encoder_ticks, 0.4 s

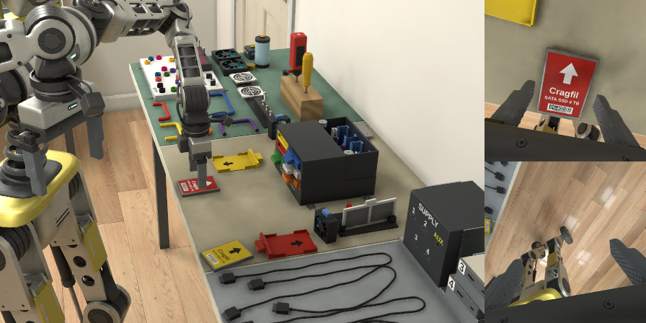R joints 11 115 16 119 -54 100 -131, 290 -349 413, 0 0 -100, -29 -96 0, 110. L joints 60 70 -98 126 -122 68 -85, 288 265 39, 0 0 -100, 52 -85 0, 76. Torso joints 474. Base. Camera 744 -1128 931, -21 84 -50, 97 24 1
2174,3361,2225,3396,1429,3182,563,110,2729,2839,933,3485,661,2823,1083,76,474,0,0,2048

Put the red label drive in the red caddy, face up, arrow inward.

2174,3361,2225,3397,1429,3182,563,110,2704,2818,923,3449,642,2799,1088,76,474,0,0,2048
